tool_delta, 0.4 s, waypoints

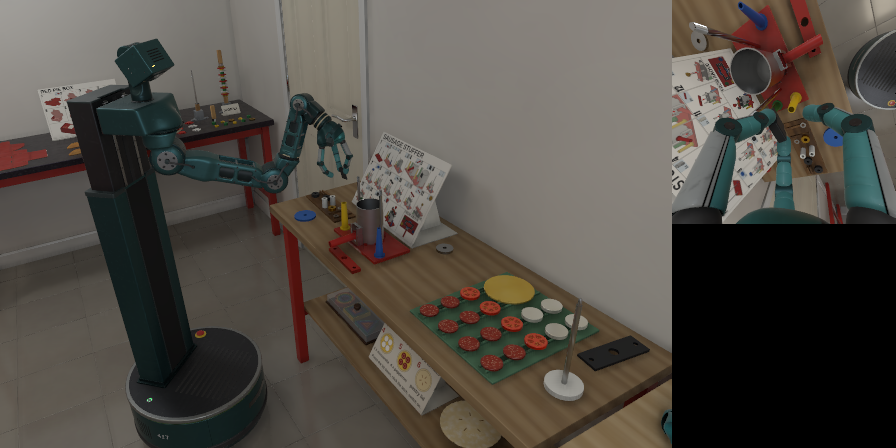R -21 653 1636, 21 98 -6, -86 21 47, 39, tips 0 -21 155, 30 17 152, -24 14 154. Base. Camera 906, -2 46 89, 100 5 0

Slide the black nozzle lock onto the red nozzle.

R558469587476506505486t500506498i500500500m506496498 B500500500
